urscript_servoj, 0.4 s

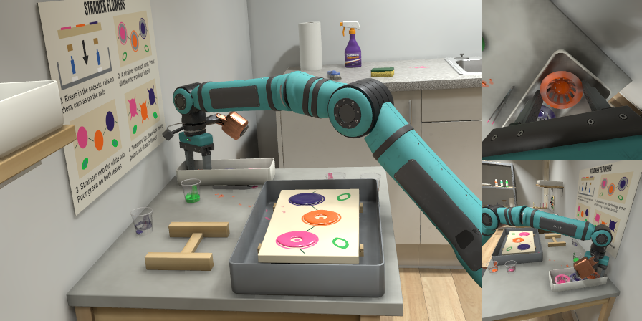R joints 36 40 56 0 84 99, 844 -571 26, 0 1 -100, 70 -71 0, 73. Camera 543 1062 550, 10 -95 -29, -99 -8 -8
servoj([0.6311, 0.6971, 0.9749, 0.0049, 1.4675, 1.7294])
rq_move(86)

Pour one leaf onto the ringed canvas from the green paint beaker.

servoj([0.6313, 0.6984, 0.9725, 0.0052, 1.4698, 1.7292])
rq_move(51)
